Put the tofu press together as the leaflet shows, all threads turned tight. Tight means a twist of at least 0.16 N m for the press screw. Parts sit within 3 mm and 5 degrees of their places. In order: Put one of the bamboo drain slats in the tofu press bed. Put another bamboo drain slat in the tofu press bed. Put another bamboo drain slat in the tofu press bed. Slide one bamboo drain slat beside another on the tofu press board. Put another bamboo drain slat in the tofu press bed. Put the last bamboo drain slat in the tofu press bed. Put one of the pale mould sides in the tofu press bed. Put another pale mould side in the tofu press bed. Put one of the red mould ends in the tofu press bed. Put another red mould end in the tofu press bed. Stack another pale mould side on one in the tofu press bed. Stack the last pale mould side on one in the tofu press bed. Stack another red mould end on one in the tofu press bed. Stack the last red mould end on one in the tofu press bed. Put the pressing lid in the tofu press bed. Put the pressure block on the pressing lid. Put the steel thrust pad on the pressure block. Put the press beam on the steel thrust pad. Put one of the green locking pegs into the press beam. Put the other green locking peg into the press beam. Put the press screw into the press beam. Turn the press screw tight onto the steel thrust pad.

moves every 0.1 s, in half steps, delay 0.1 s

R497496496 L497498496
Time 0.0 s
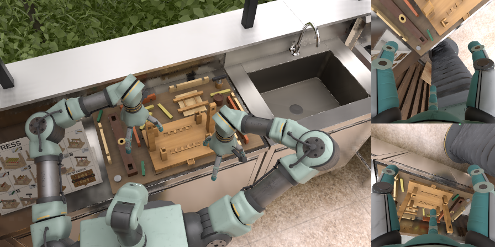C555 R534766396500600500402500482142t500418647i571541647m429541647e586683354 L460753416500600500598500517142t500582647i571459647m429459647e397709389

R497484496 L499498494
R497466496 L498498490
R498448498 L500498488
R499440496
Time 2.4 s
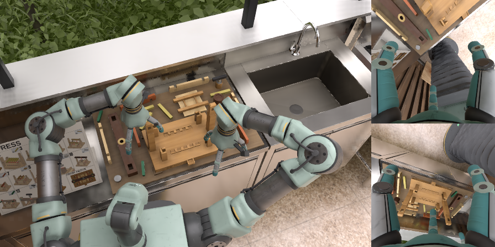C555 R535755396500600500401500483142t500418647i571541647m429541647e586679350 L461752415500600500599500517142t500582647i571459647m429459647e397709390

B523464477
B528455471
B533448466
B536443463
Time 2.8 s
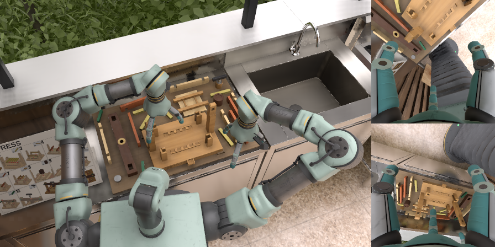C555 R559756405500600500400500491142t500418647i571541647m429541647e606680355 L486753431500600500600500509142t500582647i571459647m429459647e422709410

B538440461
B538439460
B537439460
B536441462
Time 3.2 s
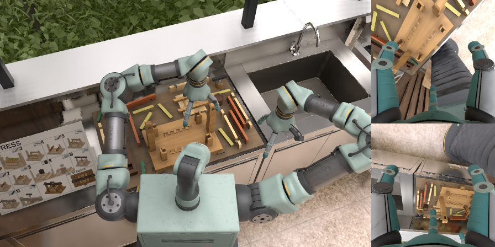C555 R591756413500600500400500502142t500418647i571541647m429541647e632679358 L522753447500600500600500498142t500582647i571459647m429459647e454709433

B534445465
B531451468
B526459473
B521468478
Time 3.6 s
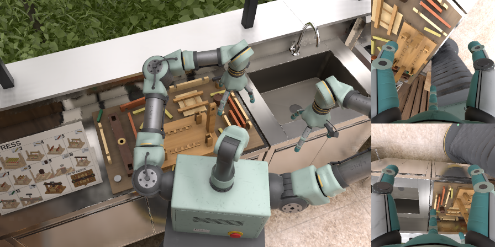C555 R619756417499600500401499511142t500418647i571541647m429541647e654679358 L553753457500600500599500489142t500582647i571459647m429459647e484709449

B515477485
B509487491
hold
hold
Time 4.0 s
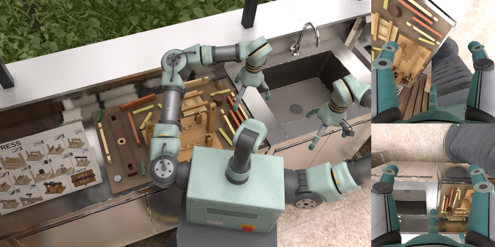C555 R628756418499600500401500514142t500418647i571541647m429541647e661679358 L563753459500600500599500486142t500582647i571459647m429459647e493709454

hold
hold
hold
hold
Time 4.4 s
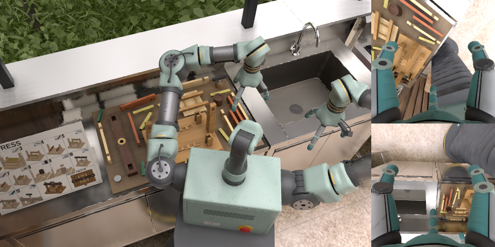C555 R627756417500600500401500514142t500418647i571541647m429541647e661679358 L562753459500600500599500486142t500582647i571459647m429459647e494709454

hold
hold
hold
E502500
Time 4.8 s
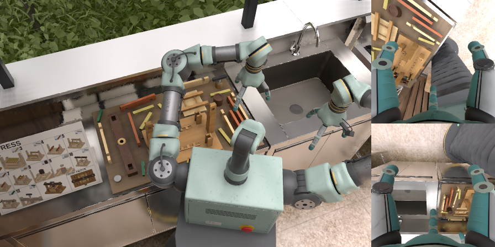C555 R627756418500600500401500514142t500418647i571541647m429541647e661679358 L563753459500600500599500486142t500582647i571459647m429459647e494709454

E517500
E545500
E580500
R499498498 L499498498 E614501
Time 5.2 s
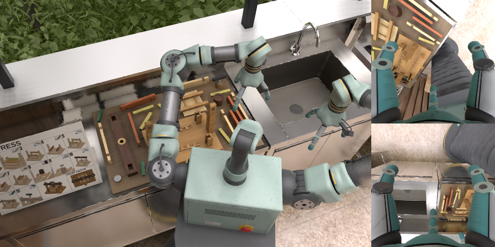C555 R627756418500600500401500514142t500418647i571541647m429541647e661679358 L563753459500600500599500486142t500582647i571459647m429459647e494709454

E637501
E648501
E642501
E623500
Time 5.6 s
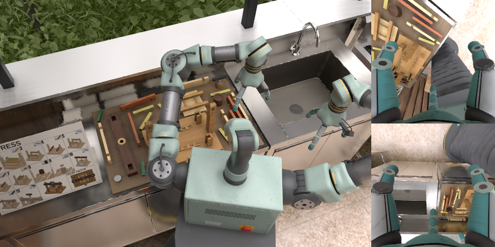C555 R627756418500600500401500514142t500418647i571541647m429541647e661679358 L563753459500600500599500486142t500582647i571459647m429459647e494709454

E590500
hold
hold
hold
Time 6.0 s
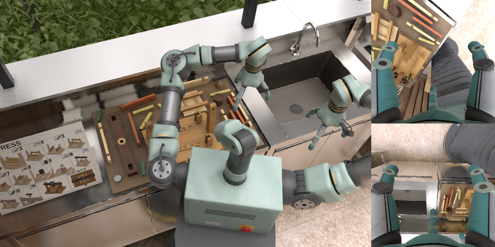C555 R627756418500600500401500514142t500418647i571541647m429541647e661679358 L563753459500600500599500486142t500582647i571459647m429459647e494709454

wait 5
R499496497
R503496495
R509494493502502501500
R512492491
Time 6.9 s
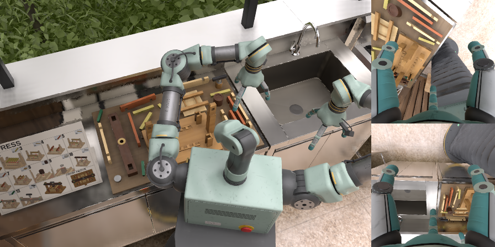C555 R628756418500600500401500514142t500418647i571541647m429541647e661680357 L563753459500600500599500486142t500582647i571459647m429459647e494709454

R519490488503504502500
R525488485504504500500
R529488482506506501500
R534488478506506501500
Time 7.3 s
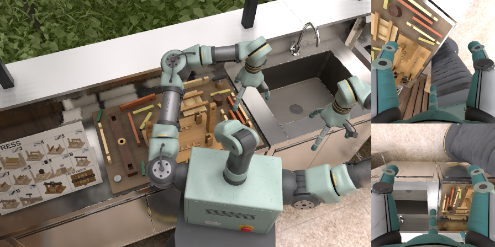C555 R631755416499600502401499516142t500418647i571541647m429541647e663682352 L563753459500600500599500486142t500582647i571459647m429459647e494709454

R535488476505506503500
R538488474505504503500
R539490472506504506500
R539494469506504506500
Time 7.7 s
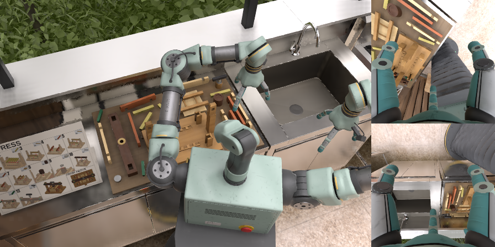C555 R637753413497600505402496519142t500418647i571541647m429541647e666687344 L563753459500600500599500486142t500582647i571459647m429459647e494709454

R538496467507504509500
R536500466507502509500
R534504466507500511500e525562450
R530508469507498511500e528570456
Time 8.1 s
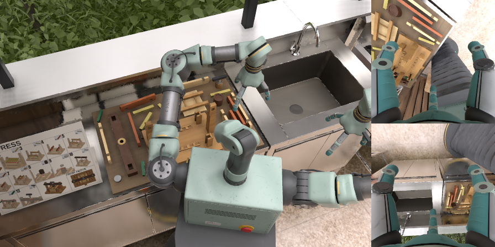C555 R643753408492599509402491520142t500418647i571541647m429541647e670695335 L563753459500600500599500486142t500582647i571459647m429459647e494709454

R525512473506496513500e528576463
R520516477506492513500e528578472
R516520481505490515500e529584482
R508522486505486515500e529588489
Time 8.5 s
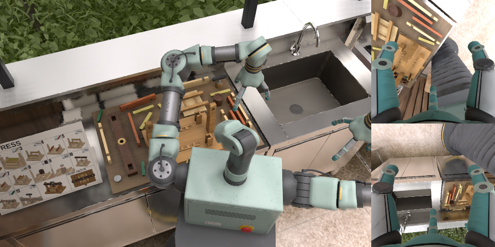C555 R647755405486598512403484518142t500418647i571541647m429541647e673704330 L563753459500600500599500486142t500582647i571459647m429459647e494709454

R502524492505484515500e530590501
R497524498506480513500e528590512
R491522504506478513500e525584524
R485520510506474510500e525582536
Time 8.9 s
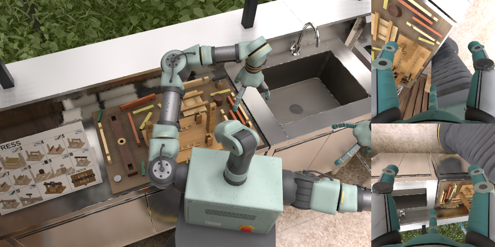C555 R648759404476596514404475508142t500418647i571541647m429541647e678720329 L563753459500600500599500486142t500582647i571459647m429459647e494709454

R479516516506470510500e524576546
R476512521505468507500e522568557
R471508525506466506500e520558565
R470502527505466503500e516546572
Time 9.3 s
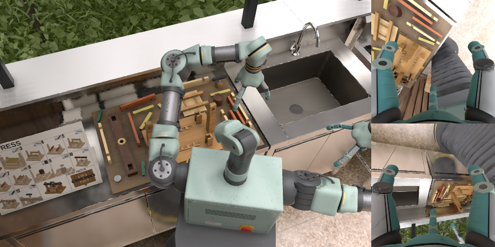C555 R645762406469594513405470495142t500418647i571541647m429541647e681729334 L563753459500600500599500486142t500582647i571459647m429459647e494709454

R467496529504464500500
R468490530505464496500
R468486530504464493500e507512583 Le505500499
R468480530503464490500e502502580
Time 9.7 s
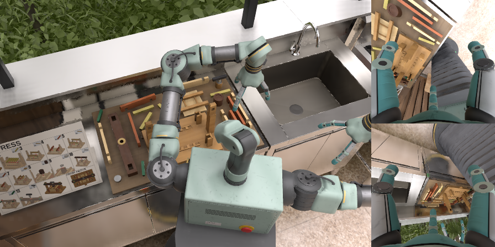C555 R641762410466594509408469477142t500418647i571541647m429541647e683735345 L563753459500600500599500486142t500582647i571459647m429459647e494709454

R469474528502466489500e499490581
R470470527503466488500e495476576
R472468523502468485500e494468570
R476466521503470483500e490460564
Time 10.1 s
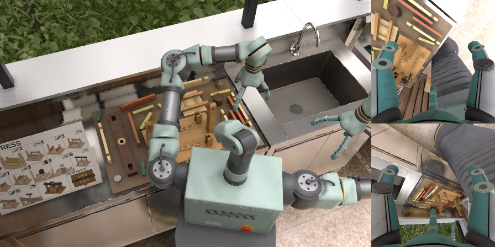C555 R636759415470595504413475457142t500418647i571541647m429541647e683733359 L563753459500600500599500486142t500582647i571459647m429459647e494709454

R478462517502474480500e491460559
R480460514502476480500e488452553
R484460511502478480500e486452547
R485462510501480482500e486452540
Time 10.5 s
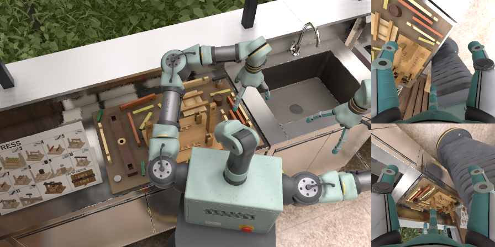C555 R634754418479598501418484445142t500418647i571541647m429541647e681727367 L563753459500600500599500486142t500582647i571459647m429459647e494708454

R489462507499484481500e486454536
R490464506499486481500e485452530
R492464502501488482500e485456526
R492468502500490484500e486454515
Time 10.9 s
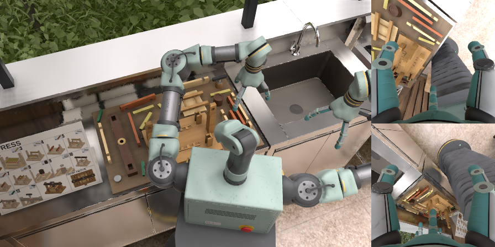C555 R633748420489599500422491438142t500418647i571541647m429541647e679719372 L563753459500600500599500486142t500582647i571459647m429459647e494709454

R493470500501492487500e487462514
R494474499500494488500
R495478497501496491500
R497482498501496491500
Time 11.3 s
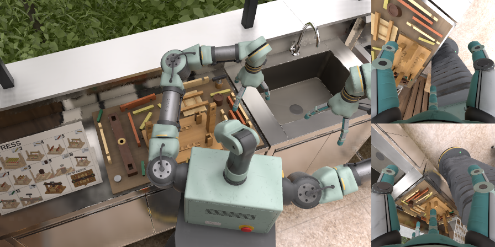C555 R632744420496600500425497434142t500418647i571541647m429541647e677714373 L563753459500600500599500486142t500582647i571459647m429459647e494709454

R497486498
R497490498500498496500
hold
hold
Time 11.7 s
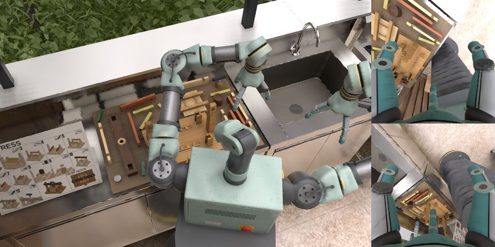C555 R632743420500600500426500433142t500418647i571541647m429541647e677712374 L563753459500600500599500486142t500582647i571459647m429459647e494709454

hold
L488490500500494500500t500498500i498501500m502501500
L479482504500484500500t500490500i491505500m509505500
L461486512500470500500t500488500i490506500m510506500
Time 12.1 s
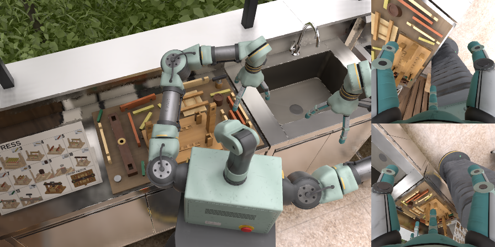C555 R632743420500600500426500433142t500418647i571541647m429541647e677712374 L562752459500600500599500488141t500579647i568461647m432461647e493708454

L447498515500460500500t500489500i490506500m510506500
L437510521500452500500t500493500i491505500m509505500
L431516522500448500500t500494500i490506500m510506500
L430518524500446500500t500495500i490506500m510506500
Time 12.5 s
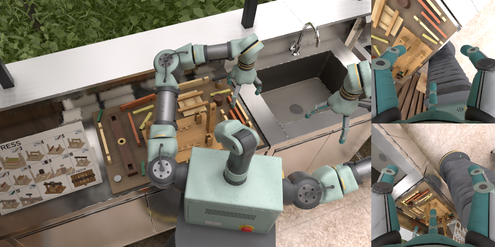C555 R632742420500600500426500433142t500418647i571541647m429541647e677712374 L555752462500600500600500507116t500567647i557467647m443467647e488709455

L431518522500446500500t500494500i490505500m510506500
L431518522500446500500t500493500i490506500m510506500
L431518522502446501500t500492500i490506500m510506500
L431518522500444500500t500492500i490506500m510506500e445532503
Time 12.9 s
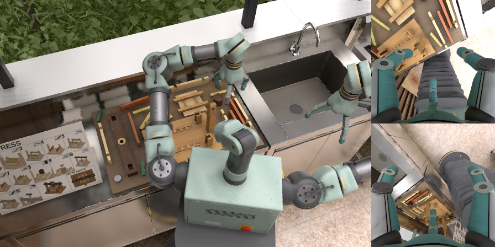C555 R632743420500600500426500433142t500418647i571541647m429541647e677712374 L543756466500600500592500539090t500558647i544475647m457475647e476713456

L430518524502444501500t500492500i490506500m510506500
L430518524500444500500t500491500i490506500m511506500
L430520524500446500500t500491500i489506500m511506500
L431518522500446500500t500489500i489506500m511506500
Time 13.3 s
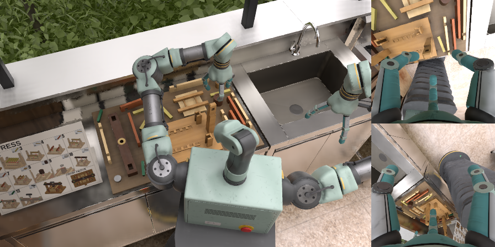C555 R632743420500600500426500433142t500418647i571541647m429541647e677712374 L533759470500600500577500564064t500548647i532482647m469482647e467718455

L431518522500446500500t500488500i495503500m505503500
L431518522500446500500t500488500i495503500m505503500
L431520522500446500500t500487500
L431522522502446501500t500496499i493504498m507504498
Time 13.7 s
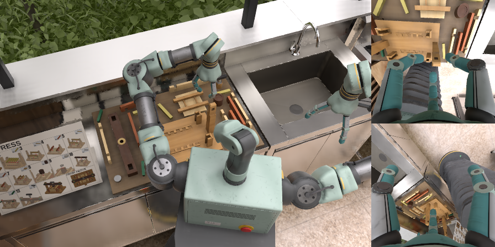C555 R632742420500600500426500433142t500418647i571541647m429541647e677712374 L523762474500600500555500583044t500533647i525486647m475486647e458721454

L431524522500446500500t500489496i483510493m516509493
L430528524500446500500t500497499i497502499m503501499
L430530524500446500500t500498501i505497502m495497502
L431536522500446500500
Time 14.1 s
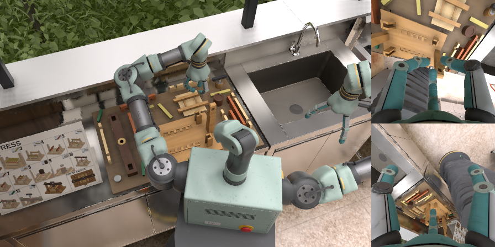C555 R632742420500600500426500433142t500418647i571541647m429541647e677712374 L513766478500600500529500596029t500527646i518490645m482489645e450726452

L431538522502446501500m494497502e459544487
L431542522500446500500i502499500e458546485
L431546522500446500500
L431552522500444500500
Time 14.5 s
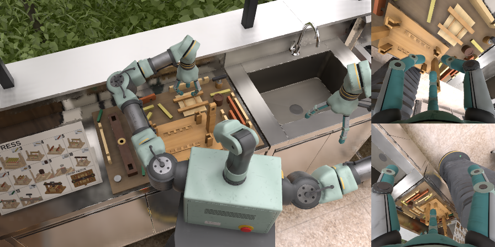C555 R632743420500600500426500433142t500418647i571541647m429541647e677712374 L502773482500600500500500600039t500528647i523486647m477486647e443732449

L431554522500446500500
L430558524502444501500
L433562523500446500500
L433564523500446500500
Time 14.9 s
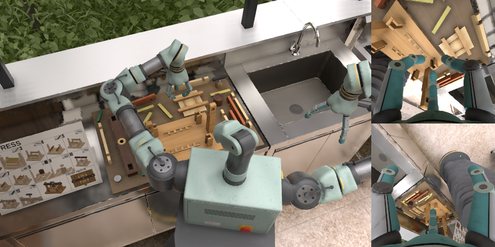C555 R632742420500600500426500433142t500418647i571541647m429541647e676712374 L492782486500600500471500596039t500528647i523486646m476486647e436739446

L433564523500446500500
L433564523502446501500
L431566522502446501500
L433566523502446501500
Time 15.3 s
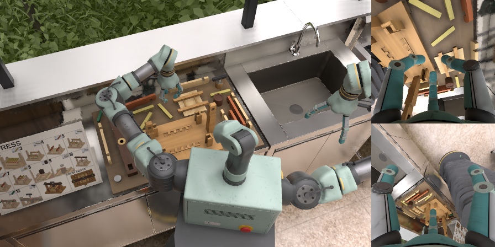C555 R632742420500600500426500433142t500418647i571541647m429541647e676712374 L482792490500600500445500584039t500528647i523486646m476486647e431746442

L431566522500444500500
L433566523500446500500
L431566522500446500500
L433566523500446500500
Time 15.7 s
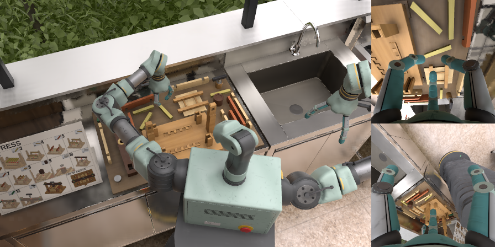C555 R632742420500600500426500433142t500418647i571541647m429541647e676712374 L472803494500600500424500565039t500528647i523486646m476486647e428753439

L433566523500446500500
L433566523500446500500
L431564522502446501500
L433564523502446501500
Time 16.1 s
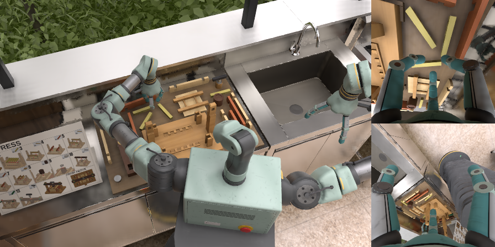C555 R632742420500600500426500433142t500418647i571541647m429541647e676712374 L462813498500600500408500540039t500528647i523486646m476486647e427759437

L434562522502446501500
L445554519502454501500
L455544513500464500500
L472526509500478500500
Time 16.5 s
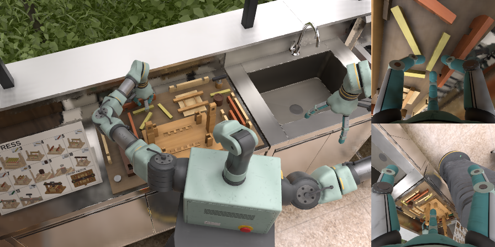C555 R632742420500600500426500433142t500418647i571541647m429541647e676712374 L453821501500600500402500517039t500528647i523486646m476486647e427763435

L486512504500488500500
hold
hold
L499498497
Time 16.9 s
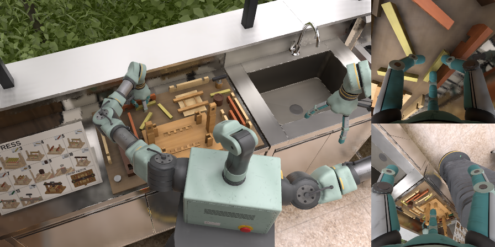C555 R632742420500600500426500433142t500418647i571541647m429541647e676712374 L451824502500600500400500510039t500528647i523486646m476486647e427765435

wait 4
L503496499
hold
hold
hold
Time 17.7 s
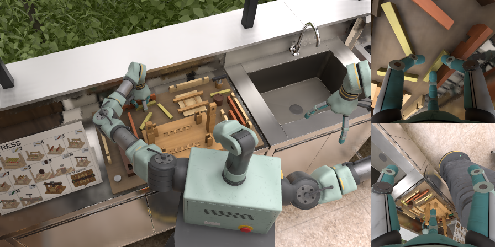C555 R632742420500600500426500433142t500418647i571541647m429541647e676712374 L451824502500600500400500510039t500528647i523486646m476486647e427765435

hold
L502482497
L505468496
L517456491495502497500
L530454488487502495500t500504500i504498500m497498500
